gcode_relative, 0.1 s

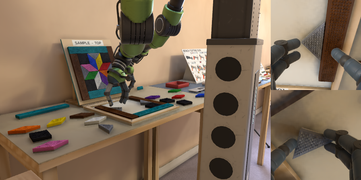R 582 -453 32, 9 -7 -99, -58 -81 0, 43, tips 0 -40 146, 12 21 148, -12 20 148. L 375 -70 48, 0 0 -100, 23 97 0, 49, tips 0 34 145, 12 -33 146, -12 -32 147. Base. Camera -226 751 303, 51 -84 -20, -85 -52 0

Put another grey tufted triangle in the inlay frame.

T1 G91 G1 X-18.5 Y5.2 Z3.2 A0.1 B0.0 C0.3 S27.9
T2 G91 G1 X16.0 Y8.7 Z2.7 A0.0 B0.0 C-4.4 S49.2
